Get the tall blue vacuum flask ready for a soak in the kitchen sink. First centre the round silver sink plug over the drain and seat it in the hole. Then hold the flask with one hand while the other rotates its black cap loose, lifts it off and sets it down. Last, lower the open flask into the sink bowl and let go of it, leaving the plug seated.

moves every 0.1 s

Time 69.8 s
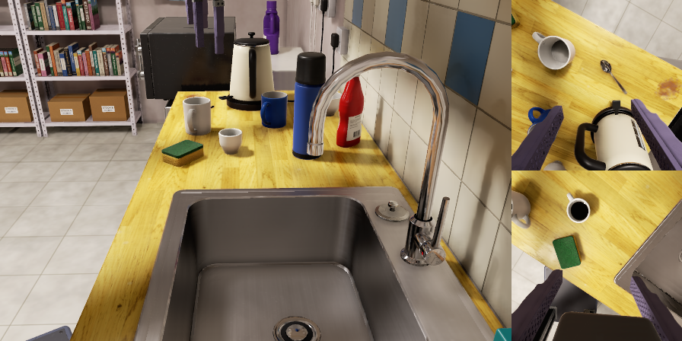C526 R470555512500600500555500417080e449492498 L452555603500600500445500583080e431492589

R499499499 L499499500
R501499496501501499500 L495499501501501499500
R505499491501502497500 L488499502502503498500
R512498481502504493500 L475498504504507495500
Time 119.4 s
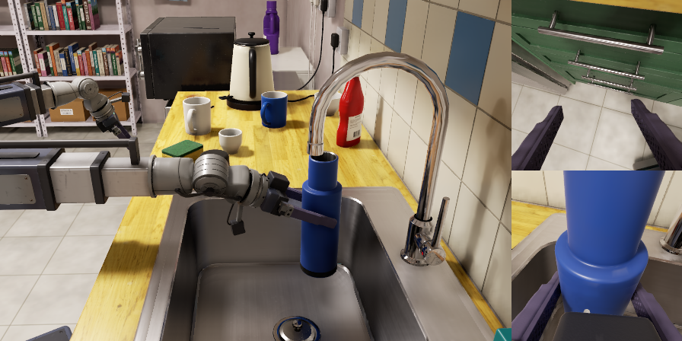C526 R531623445588543520522500402072e451594432 L398650592542587526537510408080e354594558

R499526500e500525500 L499528500e500525500
R499525500e499524500 L499527500e500524499
R499525500e500525500 L500527500e500525500
R499523500e499525500 L500525500e499525499
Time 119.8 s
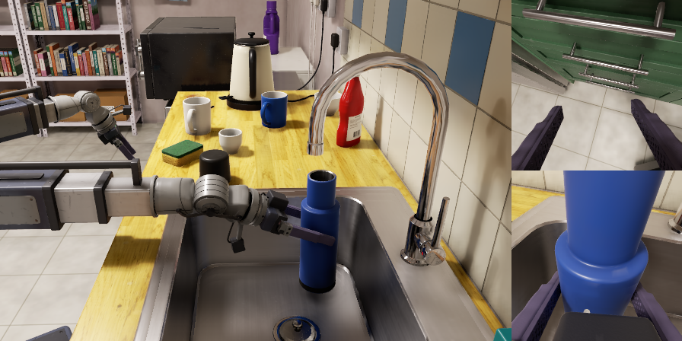C526 R531632445588543520522500402072e450604432 L398660592542587527537510408080e354604558

R499518500e498524500 L500521500e497524498
R500513500e499517500 L499515500e497517498
R500506500e500509500 L499507500e499509499
hold
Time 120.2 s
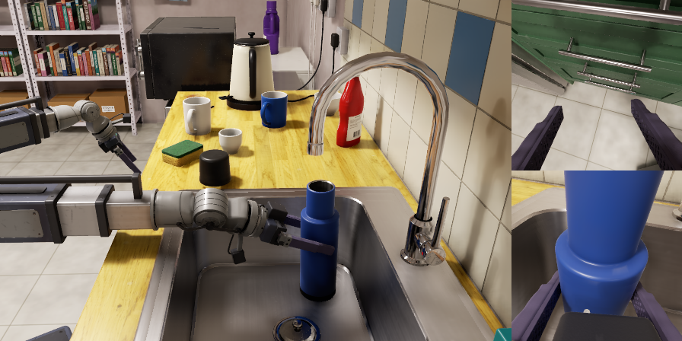C526 R531637445589541520522500402072e450611432 L397665592543586527537511408080e353611557

hold
R499501500500500501510
hold
hold
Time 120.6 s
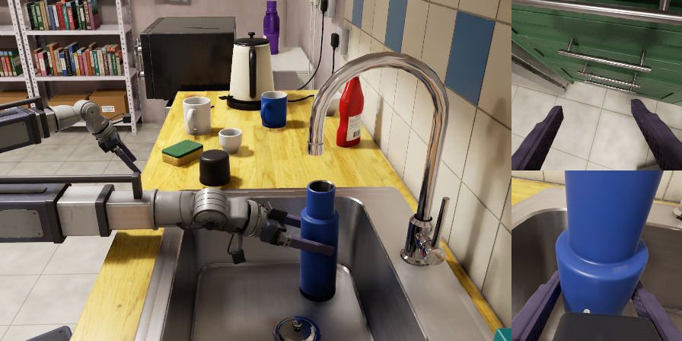C526 R531637445589541520522500402078e450611432 L397665592543586527537511408080e353611557

hold
R498500500
R492498499500500499500
R484495497500500498500
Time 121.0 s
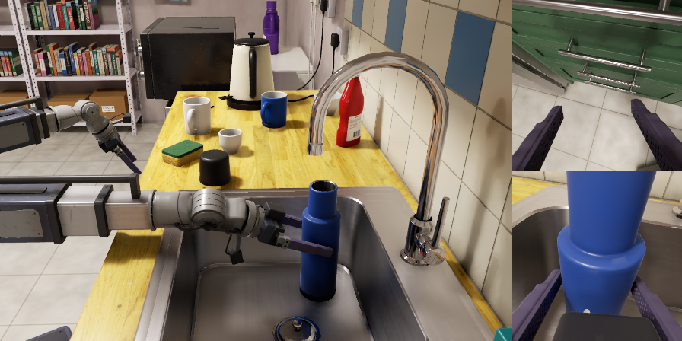C526 R529637445589541520522500402080e449611432 L398665592543586527537511408080e353611557

R474492494501500496500
R469490492501500496500
R471491492501500496500
R478493495501500497500
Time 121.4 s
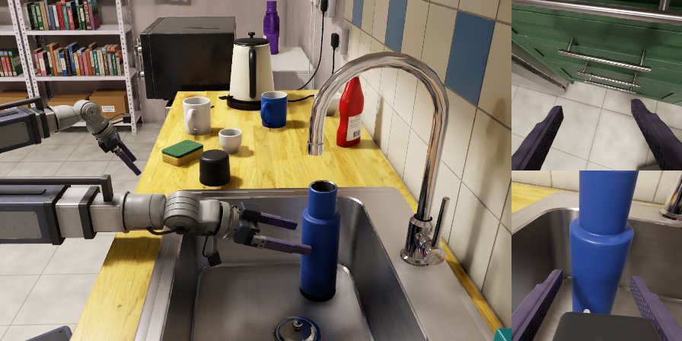C526 R518634443591536520522500402080e437611430 L397665592543586527537511408080e353611557

R489496497
hold
hold
hold
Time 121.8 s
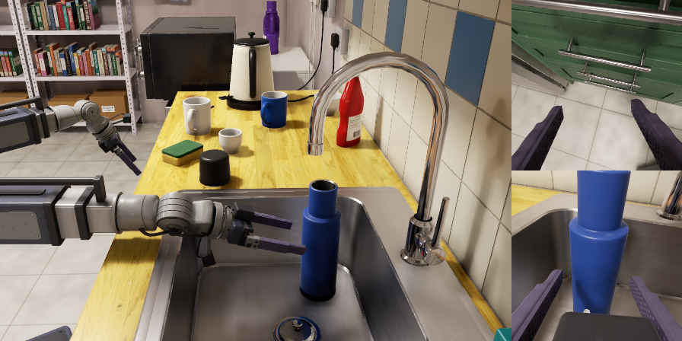C526 R516633442591535521522500402080e434611429 L397665592543586527537511408080e353611557

hold
hold
hold
R500499500
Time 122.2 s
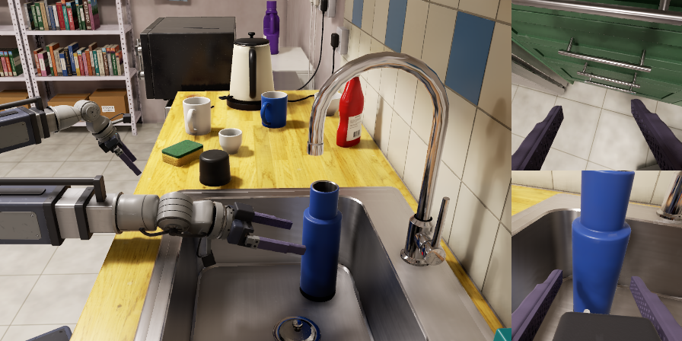C526 R516633442591535521522500402080e434611429 L397665592543586527537511408080e353611557

hold
hold
hold
R500497500 L500497500
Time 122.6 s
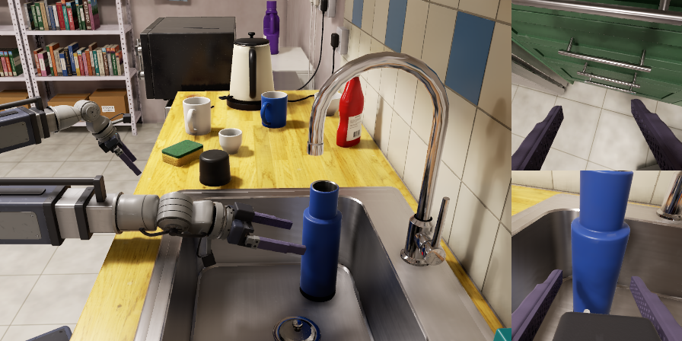C526 R516633442591535521522500402080e434611429 L397665592543586527537511408080e353611557

R500492500e501493499 L500492500e500493500
R500484500e501485499 L500485500e500485500
R500477500e500480499 L500477500e499480499
R500471500e499476499 L500471500e498476498
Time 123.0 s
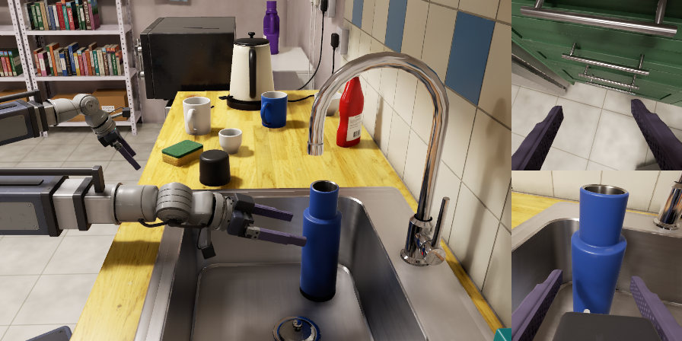C526 R516627442591535521522500402080e434606429 L398659592543586527537511408080e353606557

R500468500e499475499 L500468500e496475497
R500469500e499475499 L499469501e497475498
R500470500e499475499 L499469501e498475499
R500472500e500475500 L500471501e499475499
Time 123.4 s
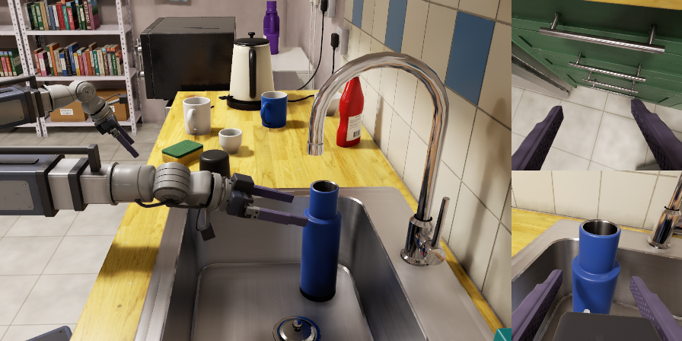C526 R517616442592533521522500402080e434596429 L397648592545585528538511408080e352596557

R500472500e500475500 L500470500e500475499
R500472500e500475500 L500471500e500475499
R500471500e499475500 L500470500e499475499
R499472500e499475500 L500470500e499475499
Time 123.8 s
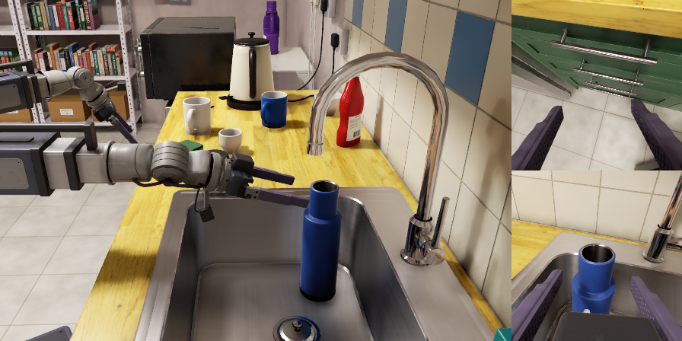C526 R517606442592533521522500402080e434586429 L398638592545585528538511408080e352586557

R499472500e499476500 L500470500e499476499
R500474500e500475500 L500473500e501475500
R500480500e502477500 L500479500e503477502
R500488501e502485500 L500486500e503485502
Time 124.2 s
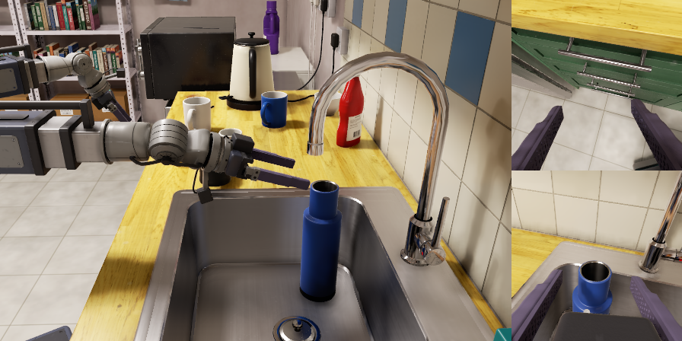C526 R516597442591535521522500402080e434576429 L398629592543586527537511408080e353576557

R500495501
hold
hold
hold
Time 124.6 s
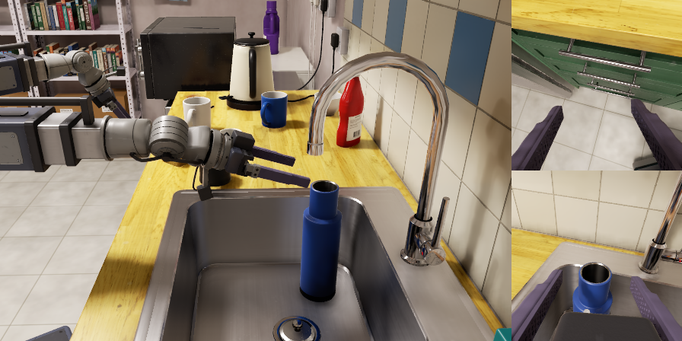C526 R517597442591535521522500402080e434575429 L398629592543586527537511408080e353575557

hold
hold
hold
hold
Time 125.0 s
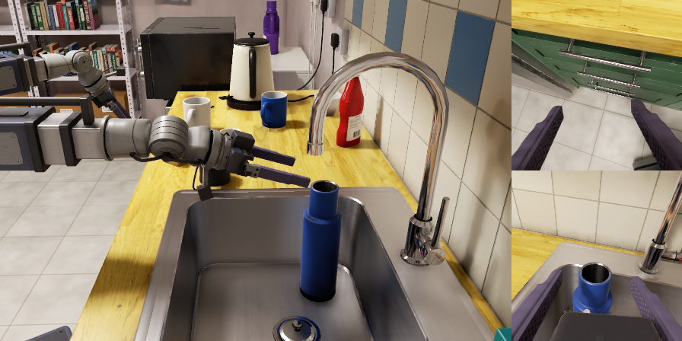C526 R517597442591535521522500402080e434575429 L398629592543586527537511408080e353575557

hold
hold
hold
hold
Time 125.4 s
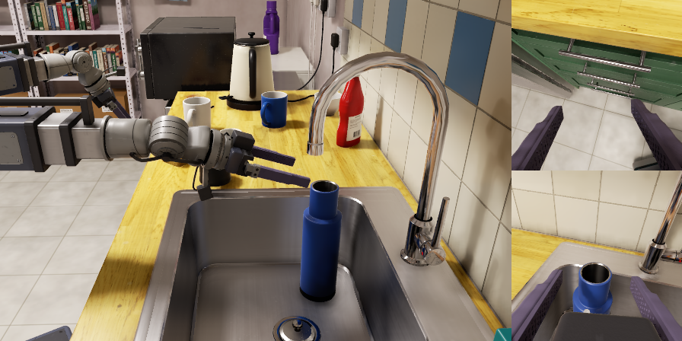C526 R517597442591535521522500402080e434575429 L398629592543586527537511408080e353575557

hold
hold
hold
hold
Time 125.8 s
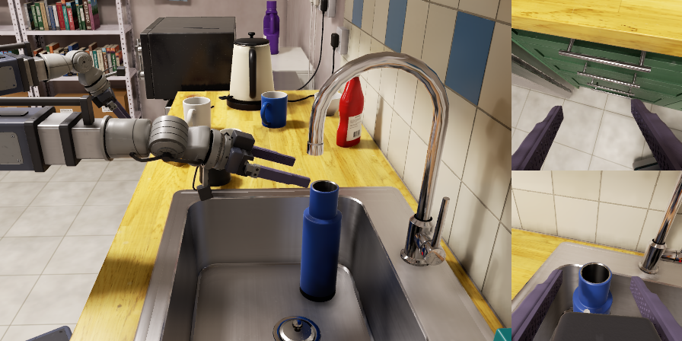C526 R517597442591535521522500402080e434575429 L398629592543586527537511408080e353575557

done
